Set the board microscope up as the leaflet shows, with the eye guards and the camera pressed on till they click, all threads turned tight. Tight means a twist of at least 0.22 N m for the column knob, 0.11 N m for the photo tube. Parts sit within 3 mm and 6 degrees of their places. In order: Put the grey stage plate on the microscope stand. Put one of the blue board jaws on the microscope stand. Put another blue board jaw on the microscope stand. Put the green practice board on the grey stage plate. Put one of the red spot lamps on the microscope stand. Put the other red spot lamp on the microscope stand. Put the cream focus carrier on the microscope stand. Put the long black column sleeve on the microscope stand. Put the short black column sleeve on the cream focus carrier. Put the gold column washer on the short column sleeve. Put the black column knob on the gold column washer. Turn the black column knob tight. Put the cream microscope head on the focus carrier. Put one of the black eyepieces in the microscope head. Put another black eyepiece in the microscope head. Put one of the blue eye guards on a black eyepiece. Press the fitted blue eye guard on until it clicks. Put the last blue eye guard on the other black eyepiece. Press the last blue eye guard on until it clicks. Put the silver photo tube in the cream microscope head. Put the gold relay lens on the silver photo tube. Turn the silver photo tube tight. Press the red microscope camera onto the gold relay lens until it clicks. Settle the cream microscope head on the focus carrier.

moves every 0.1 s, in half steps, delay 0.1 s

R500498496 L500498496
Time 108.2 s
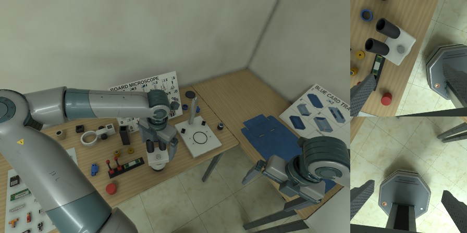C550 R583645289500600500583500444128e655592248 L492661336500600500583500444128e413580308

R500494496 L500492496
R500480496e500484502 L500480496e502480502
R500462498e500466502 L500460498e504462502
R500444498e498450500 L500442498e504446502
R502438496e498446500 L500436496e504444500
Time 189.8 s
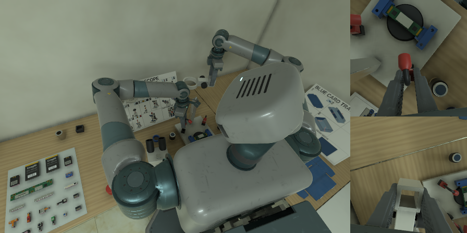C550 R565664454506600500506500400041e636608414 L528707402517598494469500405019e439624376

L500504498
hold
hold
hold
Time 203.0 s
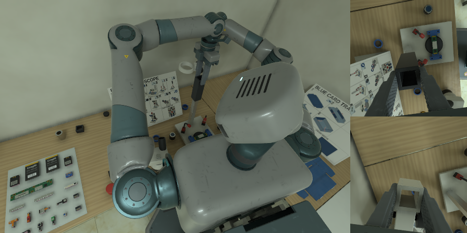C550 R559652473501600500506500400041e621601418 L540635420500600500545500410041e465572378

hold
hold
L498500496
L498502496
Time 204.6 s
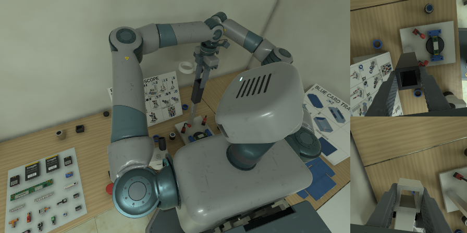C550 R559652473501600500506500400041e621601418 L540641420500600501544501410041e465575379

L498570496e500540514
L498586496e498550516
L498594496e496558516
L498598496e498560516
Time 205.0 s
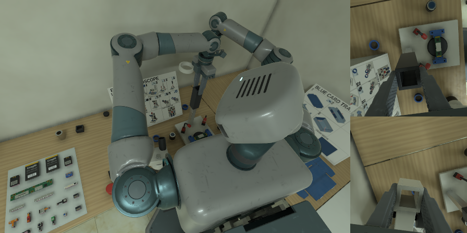C550 R559652473501600500506500400041e621601418 L540654420500600501545501410041e464580380

L498600496e502562516
L498598496e502562514
L498598496e504566514
L498596496e504566512
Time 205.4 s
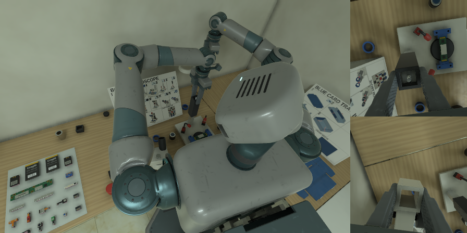C550 R559652473501600500506500400041e621601418 L540672420500600500545500411041e464590383

L498590496e506558510
L498574496
L498556496
R498492494 L498540496
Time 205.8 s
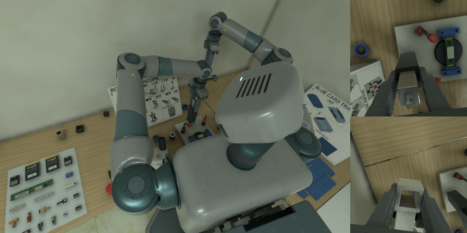C550 R559652473501600500506500400041e621601418 L540687420500600500544500410041e464599384

L498526496
hold
hold
L498498496
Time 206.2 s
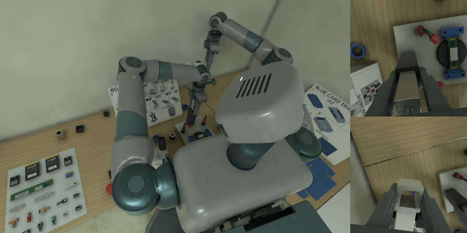C550 R559652473501600500506500400041e621601418 L540692420500600500544500410041e464603385

hold
R498494496
hold
L498500496500500500513
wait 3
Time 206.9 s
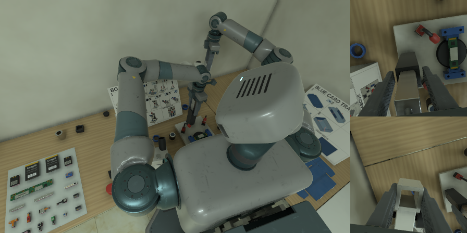C550 R559652473501600500506500400041e621601418 L540692420500600500544500410054e464604385

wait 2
L500476496
L500452496
L500416496
L498390496e498438492
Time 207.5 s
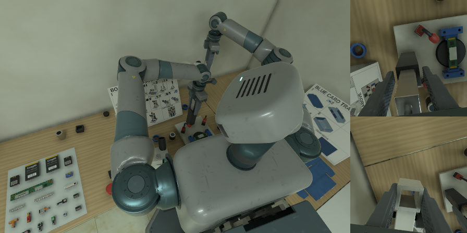C550 R559652473501600500506500400041e621601418 L540689420500600500545500410054e464602385

L494378496e494430488
R498492494 L488384492500498500500e492432486
R494486484500494502500 L470410487500496500500
R489480472500486502500 L447438480500492500500
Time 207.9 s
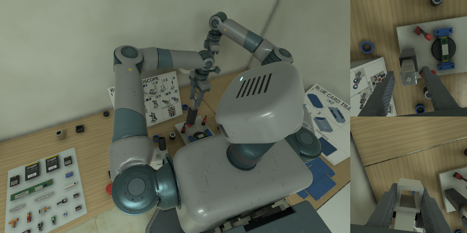C550 R559652473501600500506500400041e621601418 L539671419500600501545500411054e463591383

R483478456500470502500 L415474471500486500500
R480482445500454500500e510478496 L387500461500480500500
R478488439500440500500e512482496 L365518456498472500500
R478492437500436500500e512486496 L353526452498466500500
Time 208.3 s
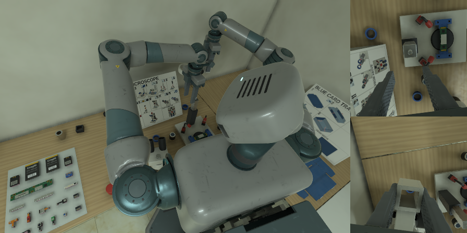C550 R557650467501600500521500402041e623600418 L527664416500600501551501414054e451586378

R478494437500434500500 L347528455498462500500
R480496439500434500500 L345530457500462500500e372514428
R480496441500434500500 L343530459500462500500e378518422
R480496441500434500500 L341530461500462502500e383518415
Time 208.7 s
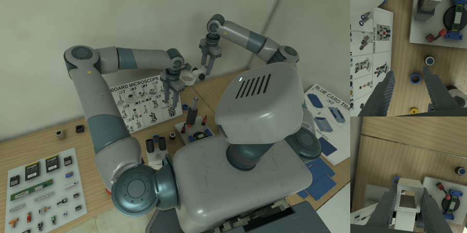C550 R553649456502600502561500421041e626598417 L498670408500600501570500428054e422588364

R478498439500434500500 L341530465498462502500e389526411
R478498439500432500500 L341530469498460500500e397528407
R478500439498432500500 L341530473498460500500e407526405
R480500441498434500500 L341530475500460500500e415526403
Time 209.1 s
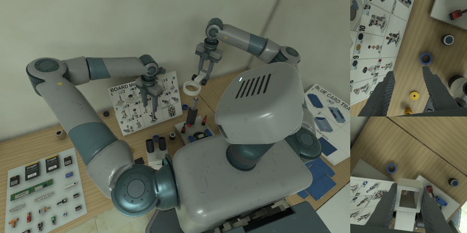C550 R550650447502600504585500447041e627598416 L475674403500600500583500444054e408591352

R480500441500434500500 L341530477500462502500e425524404
R480500441500434502500 L339528481500462502500
R480500441500434502500 L339530485500462502500
R480502441500434500500 L340530487500462502500
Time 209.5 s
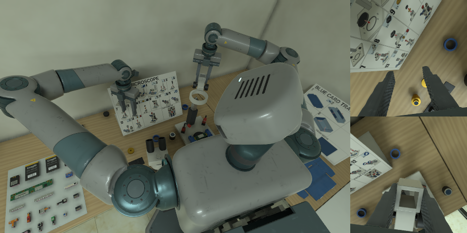C550 R546651438501600505599500484041e627599417 L447680400501600500593500464054e393595335

R480504441500434500500 L342530491500462502500e462524429
R480506441500436500500 L340530493500462502500e470524441
R482510439498442500500 L340528497500460502500e479520455
R484516440498452500500 L342528499500460502500e483524462
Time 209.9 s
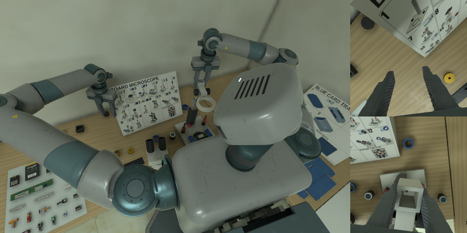C550 R542652428499600507597500523041e627601417 L420685398501600500599499486054e386600321

R489524454498468500500 L342528503500460502500e489524476
R493530472 L344530505500462502500e496522492
R500536488 L358530506500466502500
R502536494 L378534508500470502500
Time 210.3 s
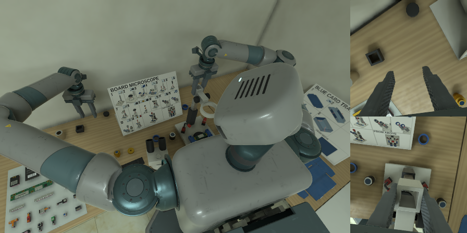C550 R540656420497600506590500544041e626604417 L392691399501600500600499510054e383604316

R504522496498500498500 L406552507502474502500
R504508498 L428572506502478502500
L454592503502484502500
R502496496498500498500 L472598503500488502500e515550538
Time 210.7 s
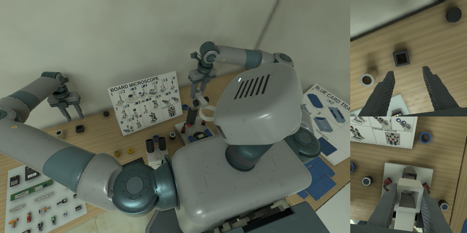C550 R540662420497600506589500545041e626607418 L374700400501600500596499526054e384609318

Re496498500 L490584502e517538534
L498560502e513532526
L502532500e508520516
L504514498502500502500
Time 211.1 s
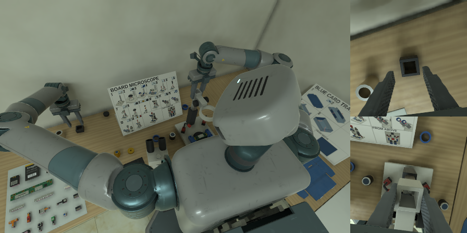C550 R539662420498600506589499545041e625607418 L369715400501600499595499531054e385616322

R504496498
hold
hold
hold
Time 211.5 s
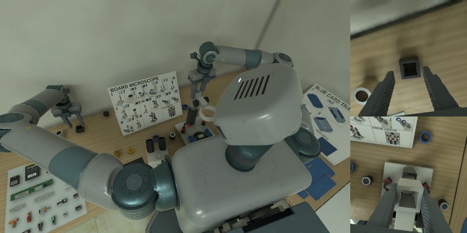C550 R539662420498600506589499545041e625607418 L370717400500600500595500531054e385617322

hold
L504496500
R506496498 L506494500
R508496498 L508494502
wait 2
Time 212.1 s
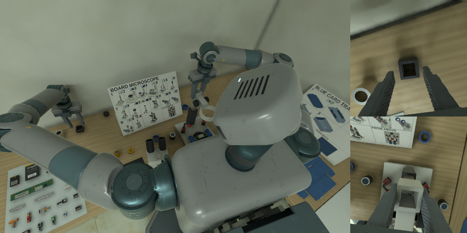C550 R540662420498600506589499545041e626607417 L370716401500600500595500531054e386617322

hold
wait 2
R502496498496500500500
R502498498
R504502498
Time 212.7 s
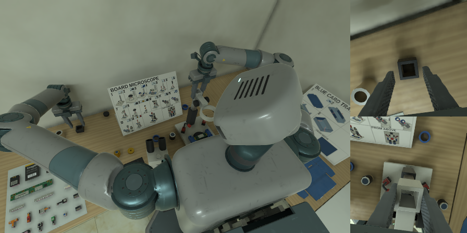C550 R540662420498600505589500545041e626607417 L370716401500600500595500531054e386617322

R504506498
R504506496
R502506496
R502506496
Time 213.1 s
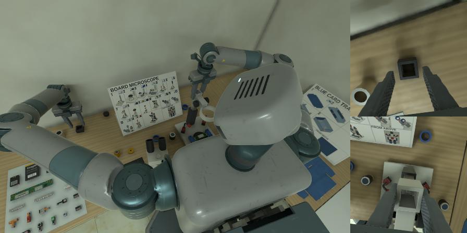C550 R540663420497600505589500545041e626608417 L370716401500600500595500531054e386617322

R502506498
R504506498
R504504498
hold
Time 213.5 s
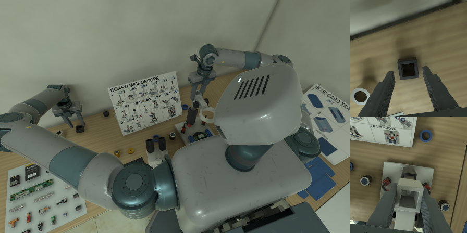C550 R540665420498600505589500545041e626609417 L370717401500600500595500531054e386617322

hold
hold
R502512498
R502530498
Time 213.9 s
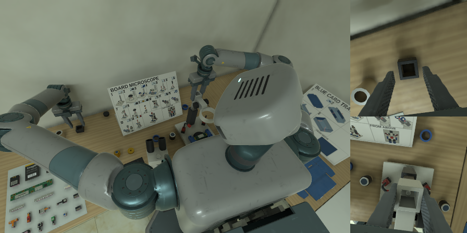C550 R540666420497600505589500545041e626610417 L370716401500600500595500531054e386617322

R504554496
R504566496
R506564496
R504554496
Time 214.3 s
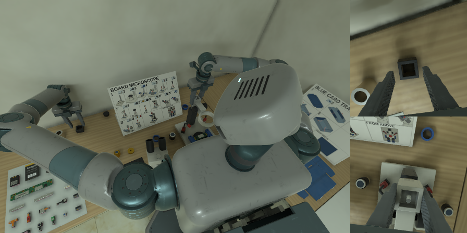C550 R540676420497600505589500545041e627614417 L370716401500600500595500531054e386617322

R504538498
R504526498
R504514498
hold
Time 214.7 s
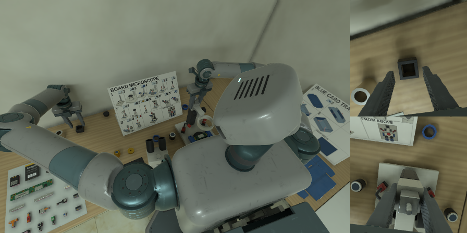C550 R540683420497600505589500545041e627619417 L370717401500600500595500531054e386617322

hold
hold
R502496500498500500500
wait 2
R504496498
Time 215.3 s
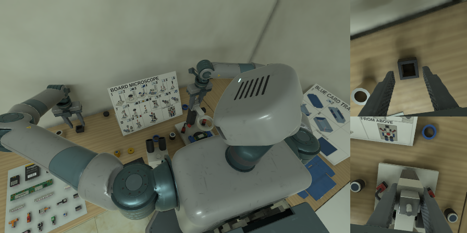C550 R540683420498600505589500545041e627620417 L370717401500600500595500531054e386617322

hold
R502496498
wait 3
R502498498500500500512 L502512500
L502526500500502500500
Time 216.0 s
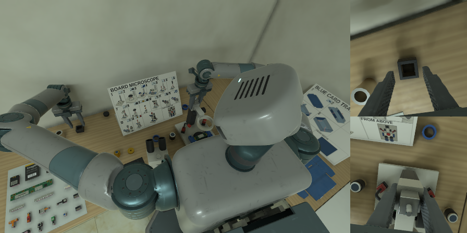C550 R540683420497600505589500545041e627620417 L370716401500600500595500531054e386617322

L502540500
L500546500
L502540498
L502530498
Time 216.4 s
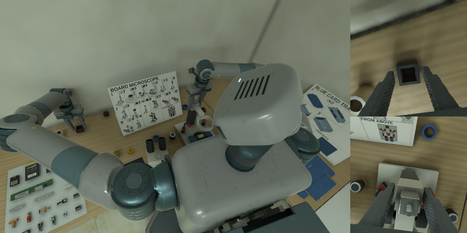C550 R540683420498600505589500545053e627620417 L370725401500600500595500531054e387622325

hold
hold
L502500498
L502498498500500500460
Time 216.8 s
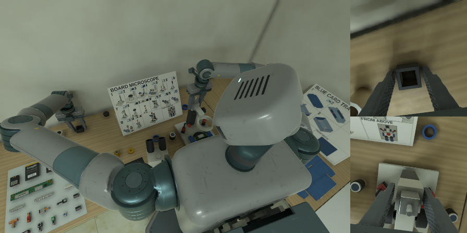C550 R540683420498600505589500545053e627620417 L370727401500600500595500530054e387623325

L502498498500500500460
L504496498500500500460
hold
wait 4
R506482496 L502480498
